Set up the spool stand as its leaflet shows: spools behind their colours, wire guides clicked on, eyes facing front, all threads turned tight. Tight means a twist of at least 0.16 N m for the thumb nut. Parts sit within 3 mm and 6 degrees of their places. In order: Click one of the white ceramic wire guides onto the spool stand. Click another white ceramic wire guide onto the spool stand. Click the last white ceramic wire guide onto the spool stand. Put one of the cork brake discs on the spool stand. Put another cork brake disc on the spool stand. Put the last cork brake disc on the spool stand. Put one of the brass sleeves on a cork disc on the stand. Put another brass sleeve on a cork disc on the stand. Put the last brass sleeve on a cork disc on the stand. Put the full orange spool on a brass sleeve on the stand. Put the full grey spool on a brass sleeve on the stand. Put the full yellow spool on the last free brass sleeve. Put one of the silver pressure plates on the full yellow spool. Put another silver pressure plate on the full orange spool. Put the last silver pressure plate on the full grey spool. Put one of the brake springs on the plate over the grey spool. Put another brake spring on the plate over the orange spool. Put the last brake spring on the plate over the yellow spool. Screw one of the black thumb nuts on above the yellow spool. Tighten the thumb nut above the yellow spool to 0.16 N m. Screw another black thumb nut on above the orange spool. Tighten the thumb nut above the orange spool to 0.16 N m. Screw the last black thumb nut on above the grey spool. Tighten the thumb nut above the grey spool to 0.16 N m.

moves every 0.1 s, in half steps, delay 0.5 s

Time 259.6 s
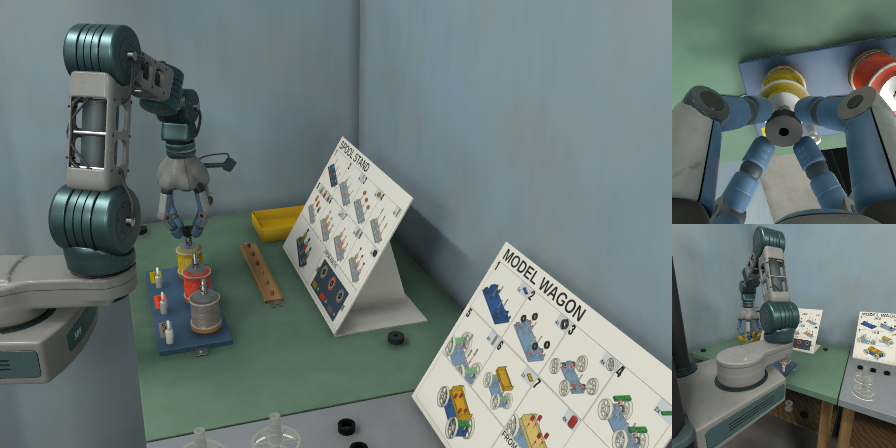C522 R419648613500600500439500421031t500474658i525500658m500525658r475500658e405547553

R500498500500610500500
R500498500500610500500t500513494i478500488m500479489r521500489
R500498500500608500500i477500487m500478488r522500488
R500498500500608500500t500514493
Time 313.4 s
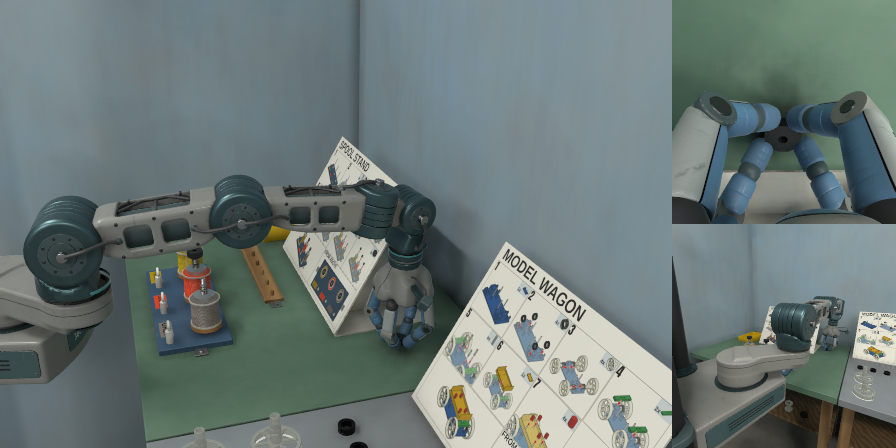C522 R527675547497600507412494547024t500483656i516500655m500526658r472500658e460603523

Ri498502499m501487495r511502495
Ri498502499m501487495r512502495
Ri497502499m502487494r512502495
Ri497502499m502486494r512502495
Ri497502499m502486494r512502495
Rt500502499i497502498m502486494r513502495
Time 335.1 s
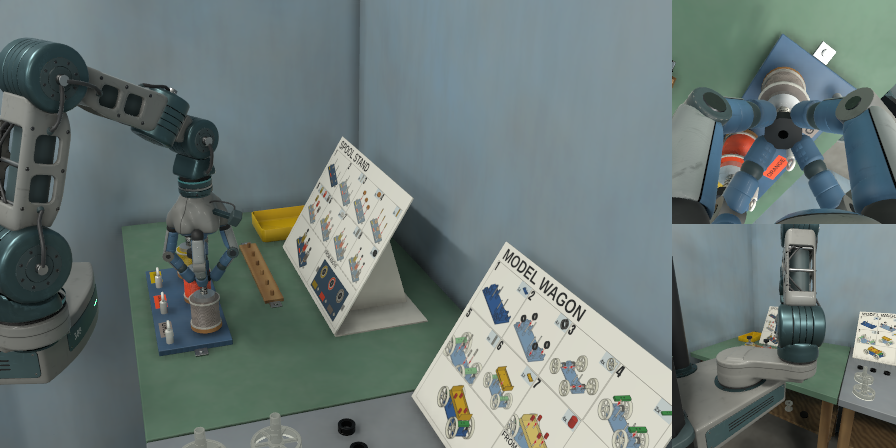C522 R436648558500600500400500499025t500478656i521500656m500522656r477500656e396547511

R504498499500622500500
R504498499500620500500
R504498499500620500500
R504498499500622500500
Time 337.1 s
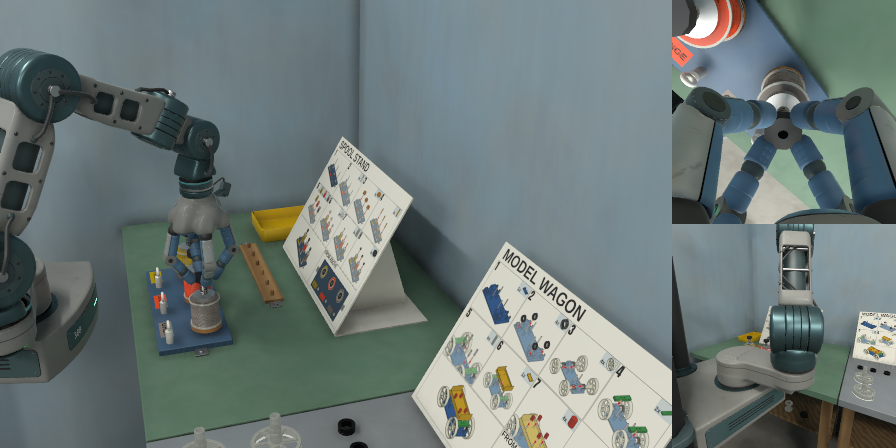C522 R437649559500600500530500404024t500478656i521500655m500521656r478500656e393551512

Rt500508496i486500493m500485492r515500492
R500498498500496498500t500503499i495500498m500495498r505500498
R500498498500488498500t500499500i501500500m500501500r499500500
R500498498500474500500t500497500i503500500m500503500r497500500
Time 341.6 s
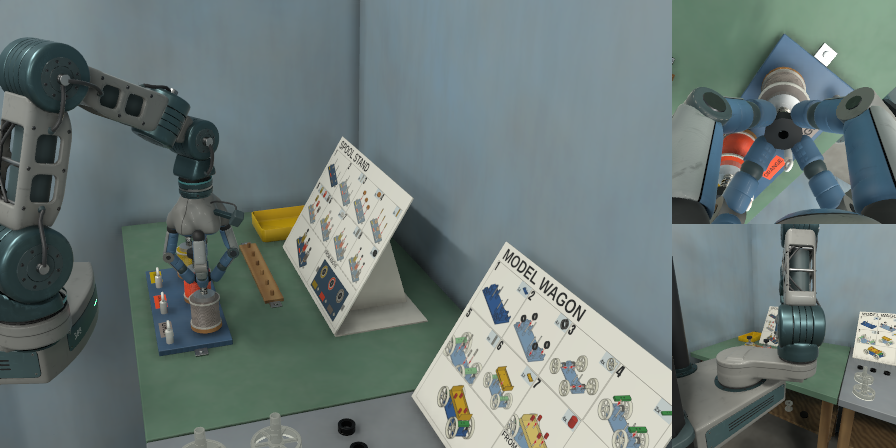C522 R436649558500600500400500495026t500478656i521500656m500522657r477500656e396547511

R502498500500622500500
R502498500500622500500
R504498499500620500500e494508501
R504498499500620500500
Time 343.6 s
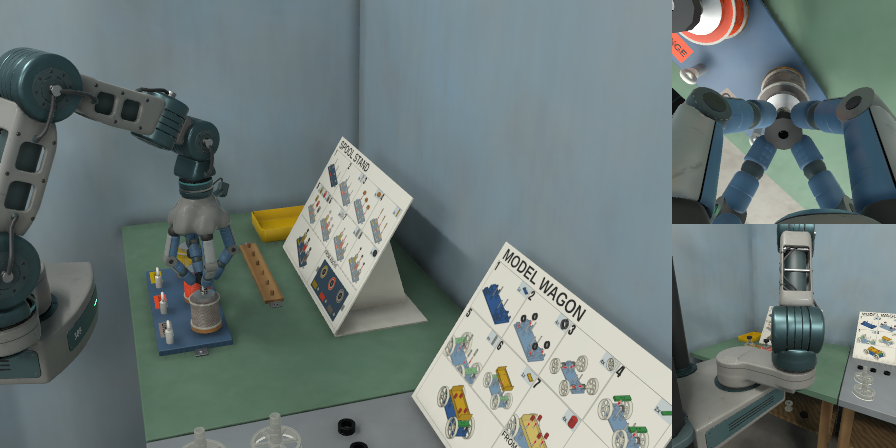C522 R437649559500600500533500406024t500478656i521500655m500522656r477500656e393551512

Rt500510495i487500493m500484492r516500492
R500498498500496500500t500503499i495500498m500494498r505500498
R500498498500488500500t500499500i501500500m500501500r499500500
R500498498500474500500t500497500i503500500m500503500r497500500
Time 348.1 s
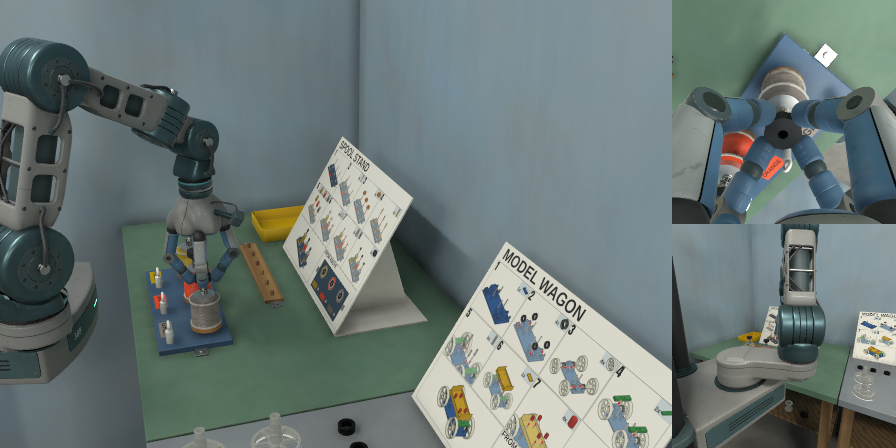C522 R436649558500600500400500493027t500477656i522500656m500523657r476500657e396547511

R504498499500610500500
R504498499500612500500
R504498499500612500500
R504498499500610500500
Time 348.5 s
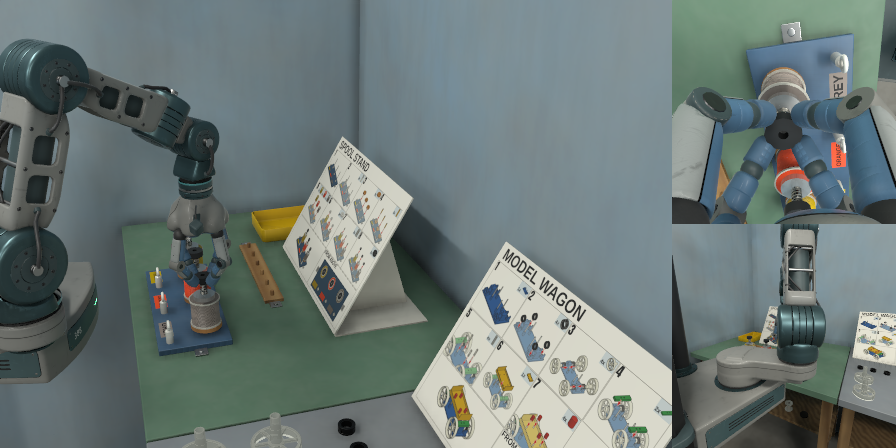C522 R436649558500600500425500567026t500478656i521500656m500523657r476500657e396547511

R504498499500610500500e494508499
R503498497500610500500
R503498497500610500500
R503498497500610500500
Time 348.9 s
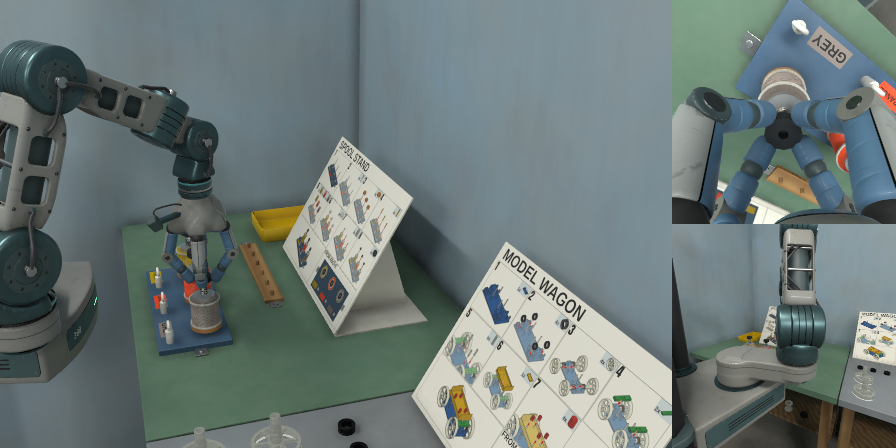C522 R436649559500600500497500600026t500478656i522500656m500523657r476500657e395548511

R503498497500610500500
R503498497500610500500
R503498495500600500500
R503498495500586500500
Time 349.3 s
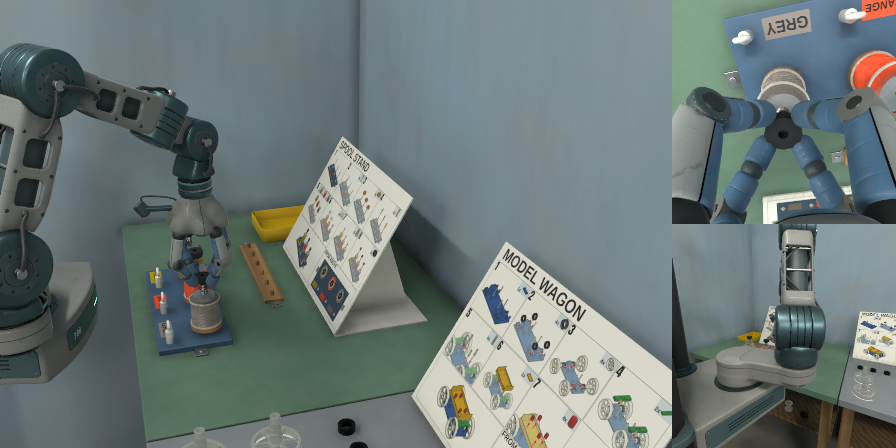C522 R436649559500600500570500572026t500478656i522500656m500523657r476500657e394549511

R501498496500572500500e494506499
R501498496500560500500
R501498496500548500500
R501498496500540500500
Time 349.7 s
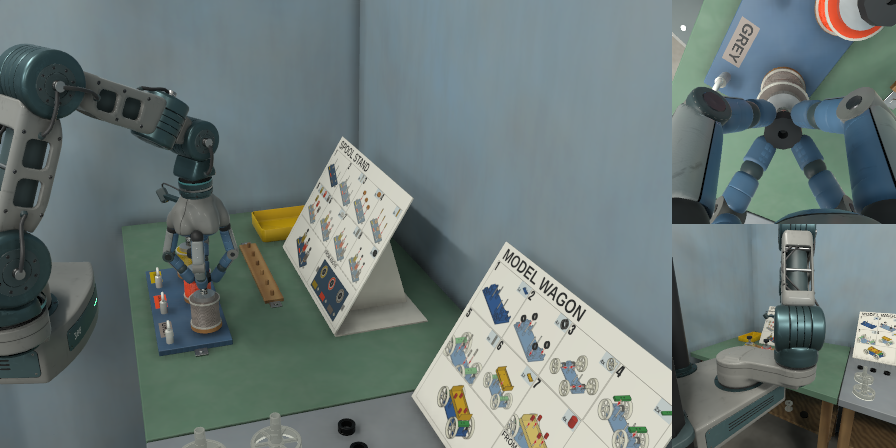C522 R436649559500600500600500501026t500478656i522500656m500522657r476500657e394549512

R501498496500536500500
R501498498500536500500
R501498498500536500500r520500489
R501498498500536500500
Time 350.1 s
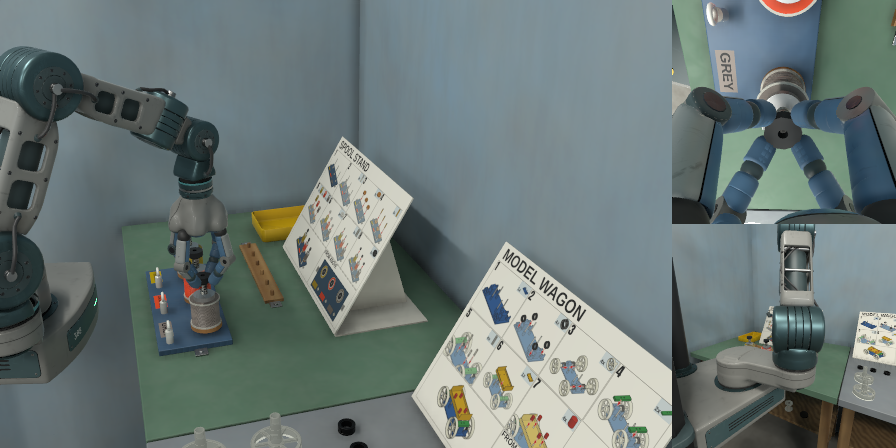C522 R437649559500600500588500453026t500478656i521500656m500522657r476500657e393550512

R501498498500536500500
R502498500500536500500
R502498500500536500500
R500498500500536500500
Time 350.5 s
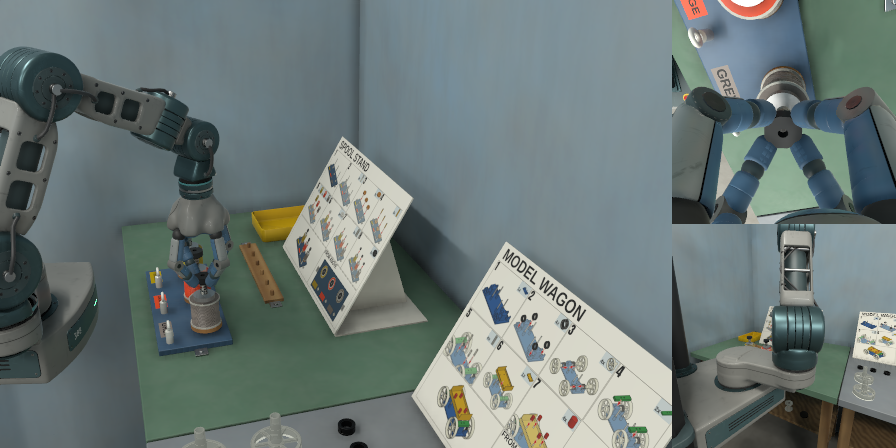C522 R437649558500600500573500431025t500477656i521500656m500521656r478500656e393550511

R500498500500536500500
R500498500500534500500
R500498500500528500500
R502498500500520500500
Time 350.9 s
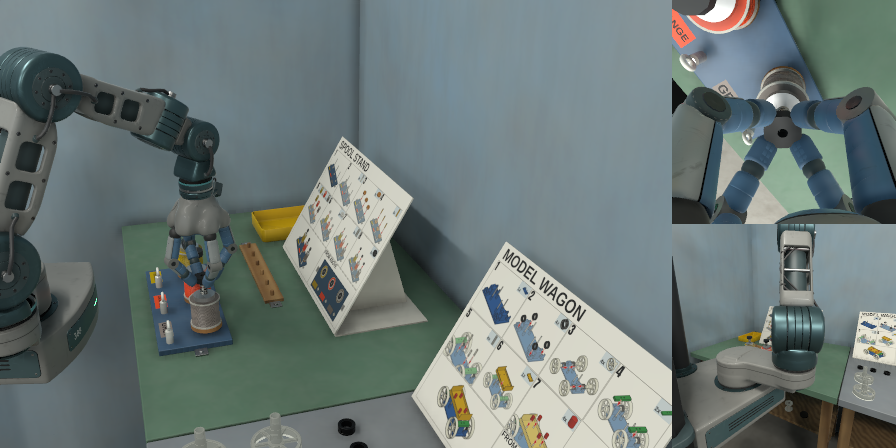C522 R437649558500600500553500415024t500477656i521500655m500520656r478500656e393550511

R500500500500500500500
Rt500514493i481499490m500480489r519499490
hold
hold
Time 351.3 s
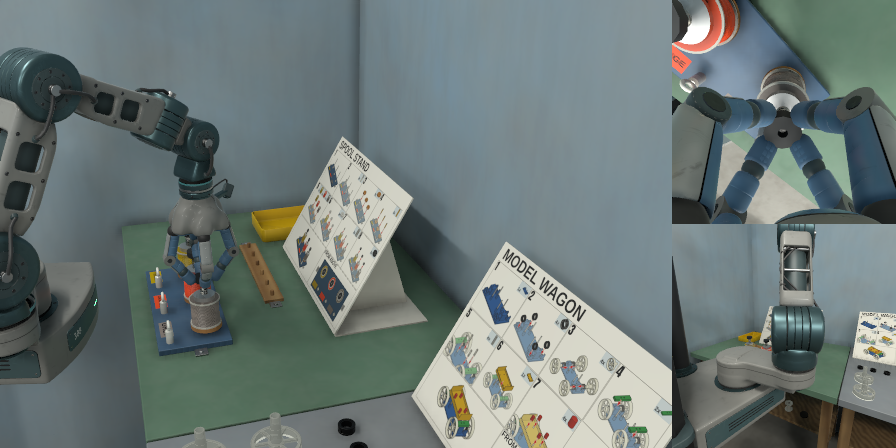C522 R437649558500600500531500405024t500478656i521500655m500521656r478500656e393551511

hold
Rt500512494i483499491m500482490r517499491
Rt500505498i492499497m500492497r508499497
Rt500499500i501500500m500501500r499500500
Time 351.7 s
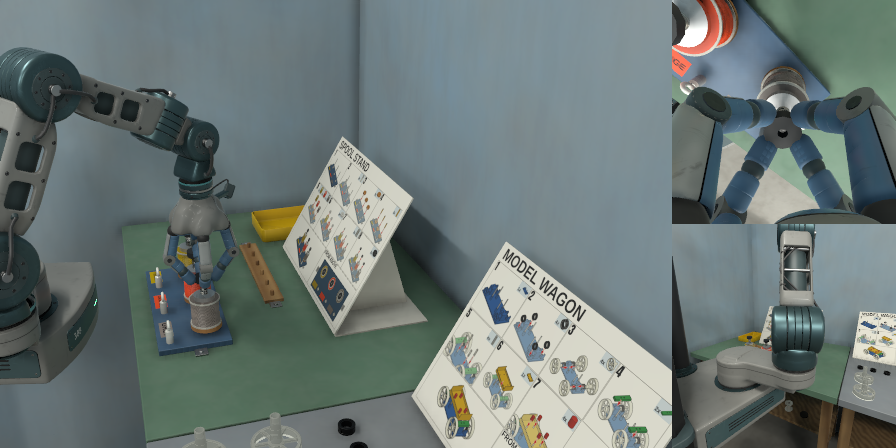C522 R437649558500600500530500405025t500477656i522500656m500521657r477500656e393551511

Rt500498500i503500500m500503500r497500500
Rt500497500i504500500m500504500r497500500
hold
Rt500498500i501500500
Rt500498500i502500500m500503500r498500500
Rt500498501i503500501m500503501r497500501
Rt500498501m500503501
R500498500r498500501
R500484500t500499500i502500501m500502500
R500462500r499500500
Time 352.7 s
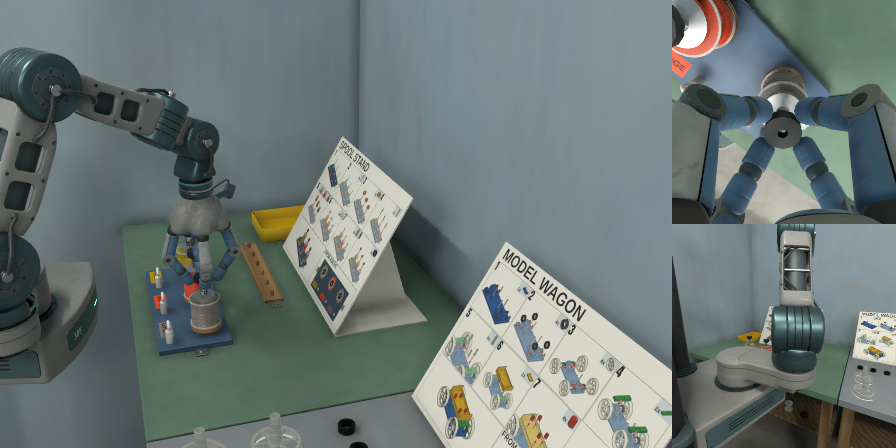C522 R437649558500600500529500404034t500473656i526500656m500526657r474500656e393551511

R500434500
R500412500
R500410502
R500422500
R500450500
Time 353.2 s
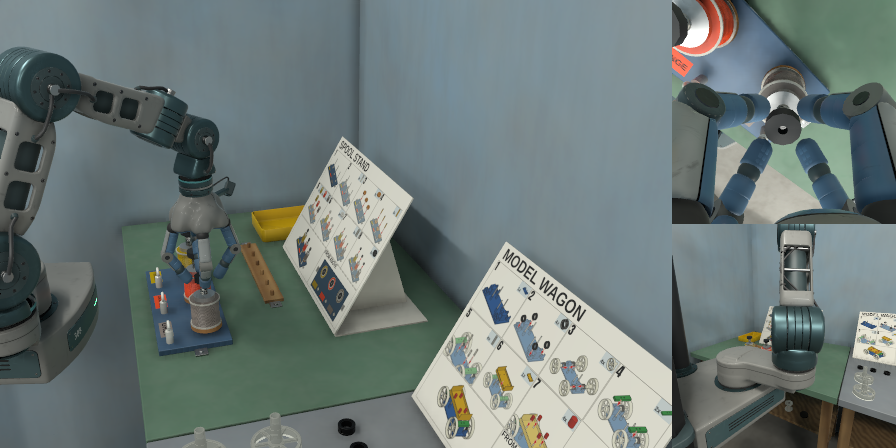C522 R437647558500600500529500404039t500471657i529500657m500529658r471500657e393550511

R500480500
hold
hold
hold
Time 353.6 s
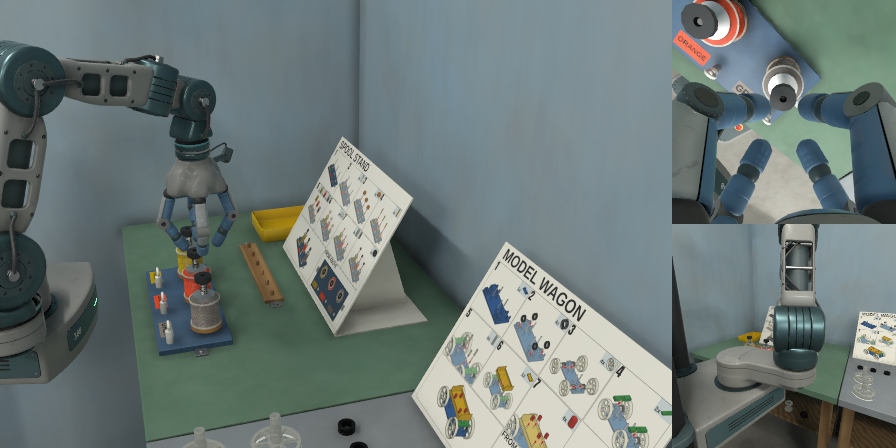C522 R437629558500600501529501404040t500471657i529500657m500530657r471500657e389547507

hold
hold
hold
hold
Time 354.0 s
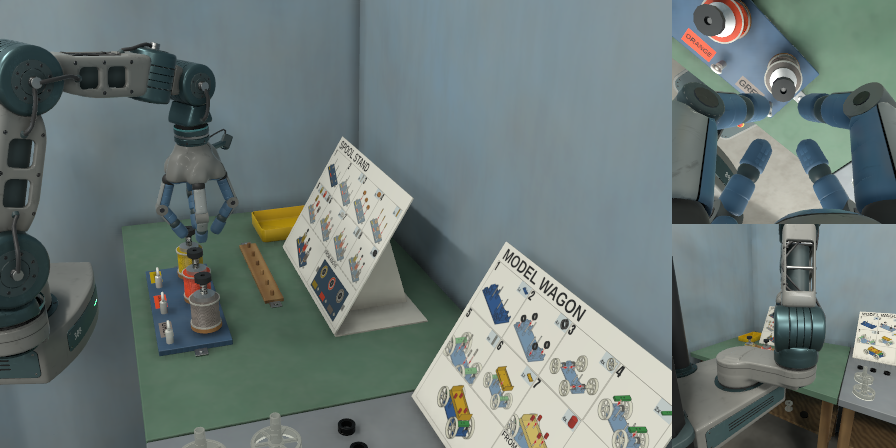C522 R437625558500600500529500404040t500471657i529500657m500530657r471500657e389547506

hold
hold
hold
hold
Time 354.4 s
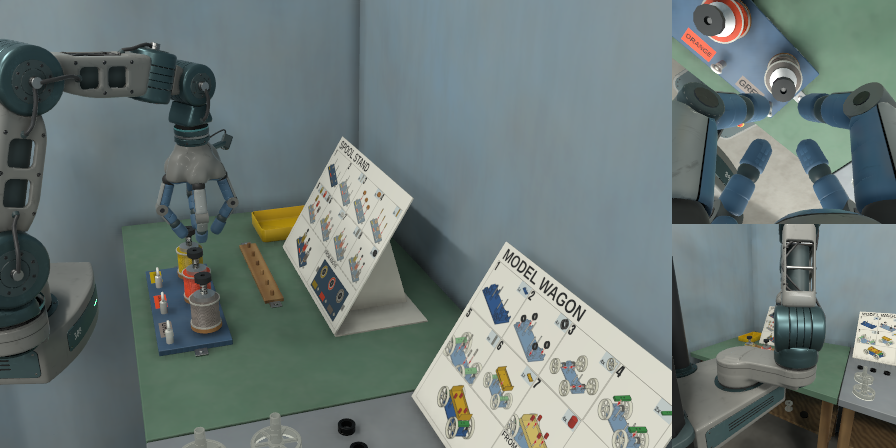C522 R437625558500600500529500404040t500471657i529500657m500530657r471500657e389547506

hold
hold
hold
hold
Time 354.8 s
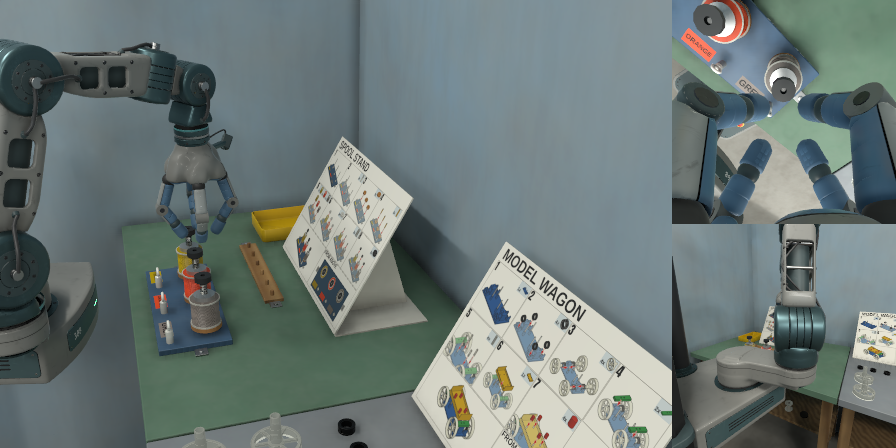C522 R437625558500600500529500404040t500471657i529500657m500530657r471500657e389547506

done
